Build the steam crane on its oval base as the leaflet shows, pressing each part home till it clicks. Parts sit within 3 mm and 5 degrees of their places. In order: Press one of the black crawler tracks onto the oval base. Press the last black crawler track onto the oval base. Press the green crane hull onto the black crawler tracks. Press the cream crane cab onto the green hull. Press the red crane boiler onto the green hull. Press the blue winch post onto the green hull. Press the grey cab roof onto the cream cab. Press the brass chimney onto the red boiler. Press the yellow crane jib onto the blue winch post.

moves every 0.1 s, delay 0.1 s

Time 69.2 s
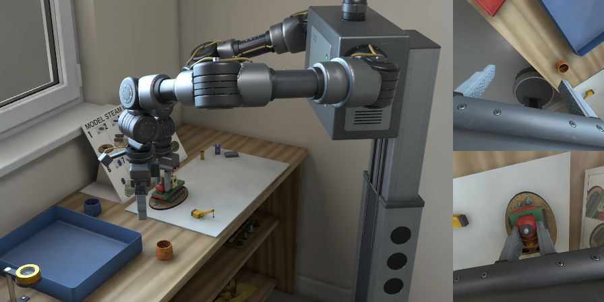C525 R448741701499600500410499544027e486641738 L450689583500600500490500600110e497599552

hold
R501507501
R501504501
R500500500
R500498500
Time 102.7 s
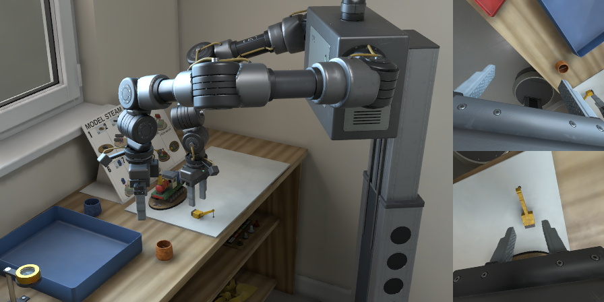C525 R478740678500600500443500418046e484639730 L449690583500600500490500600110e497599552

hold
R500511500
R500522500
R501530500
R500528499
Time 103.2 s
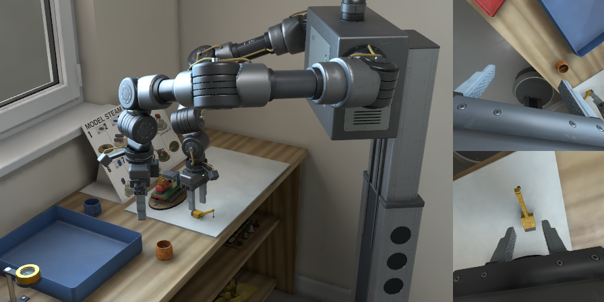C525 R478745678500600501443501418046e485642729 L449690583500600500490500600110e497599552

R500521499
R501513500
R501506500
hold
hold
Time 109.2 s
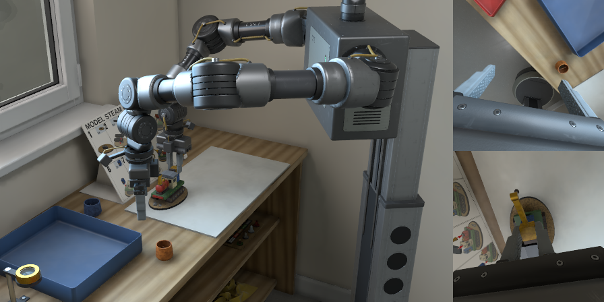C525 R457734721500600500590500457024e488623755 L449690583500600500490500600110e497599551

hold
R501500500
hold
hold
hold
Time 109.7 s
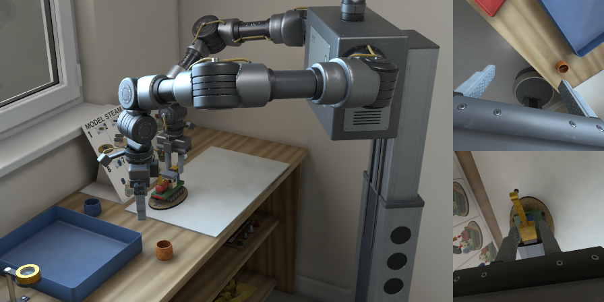C525 R457734721500600500590500457036e488623755 L449690583500600500490500600110e497599551

R500488500
R500475502500500500534
R502461508
R507456517
R509454526
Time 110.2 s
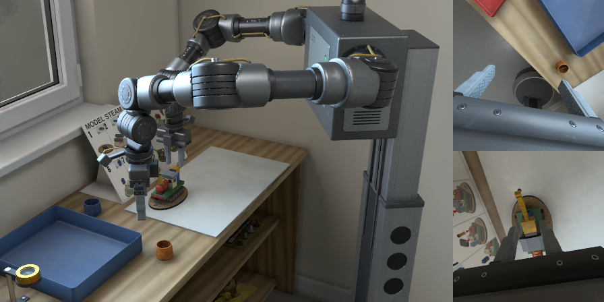C525 R457728721500600500590500457038e488618759 L449690583500600500490500600110e497599552

R511457533
R512462538
R513468539
R512480533e521486524
R509492524501500499500e514490516
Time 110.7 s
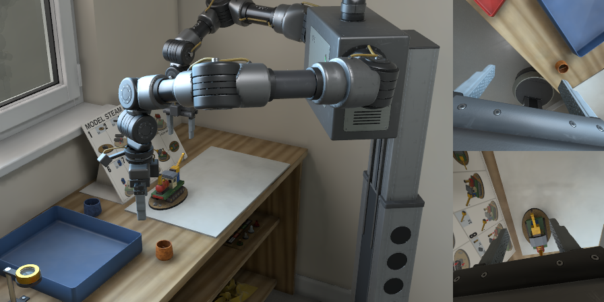C525 R462706738499600499590500457070e499605775 L449690583500600500490500600110e497599552

R505499514e507496508
hold
hold
hold
hold
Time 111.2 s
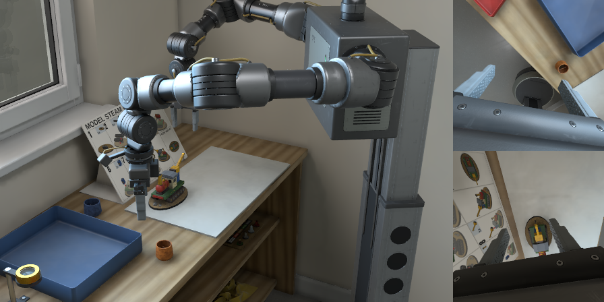C525 R465704744500600500590500457070e503602779 L449690583500600500490500600110e497599552

hold
hold
hold
hold
hold
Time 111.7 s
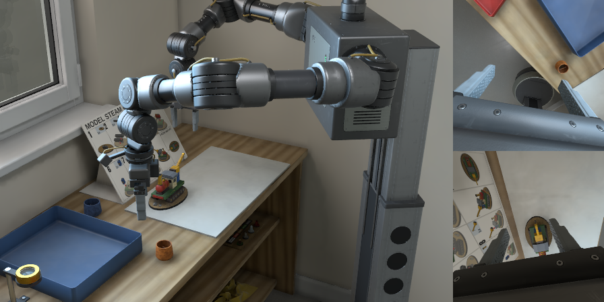C525 R465704744500600500590500457070e503602779 L449690583500600500490500600110e497599552

hold
hold
hold
hold
hold
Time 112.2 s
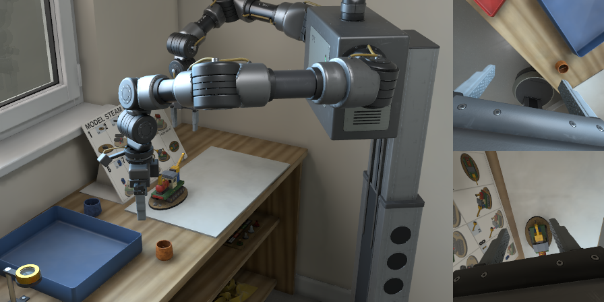C525 R465704744500600500590500457070e503602779 L449690583500600500490500600110e497599552

done
